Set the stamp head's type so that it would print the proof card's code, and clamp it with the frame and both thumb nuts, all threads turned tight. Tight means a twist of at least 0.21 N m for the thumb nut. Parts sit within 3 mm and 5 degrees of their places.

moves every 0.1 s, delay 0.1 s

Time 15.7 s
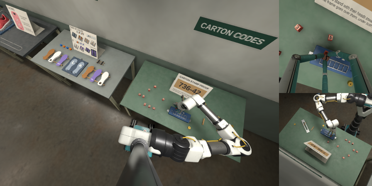C568 R595755311507599513584501446015t500489697i514506699m486506699e641671231

R549501457491492505500
R541506463494494504500
R529512473497496503500m513496496
R516515485
R506514493499498501500
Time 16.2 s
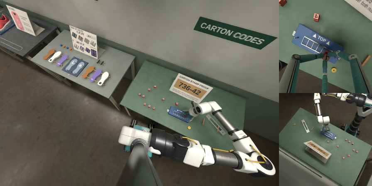C568 R613756294500600501589500455015t500489697i514506699m486506699e640652215

Ri486496496
hold
R499500499500500499500
Rm514496495
Ri486497495
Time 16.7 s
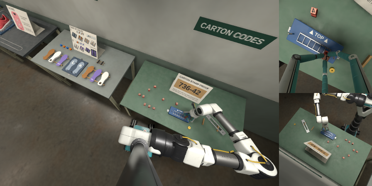C568 R615760292499600500590500456015t500489697i514506699m486506699e640652214

R498500500500500499500
R496504501498500494500
R495508502496500489500m514497495
R495512503496500490500
R497514502
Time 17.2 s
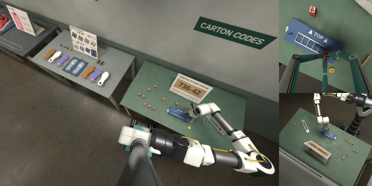C568 R615761292505600498590495456015t500489697i514506699m486506699e640655217

R499513500
R499511499
R498508499500500499500
R498506500
R499504500
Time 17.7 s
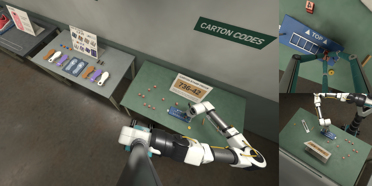C568 R615767293510599496589489456015t500489697i514506699m486506699e641661220

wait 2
Ri485497495
hold
Rm515497495
Rt500502499i493498498m508498498
Rt500499500i500499500m500499500
Ri501500500m499500500
Rt500498500i501501500m499501500
Rt500498500i502502500m499502500
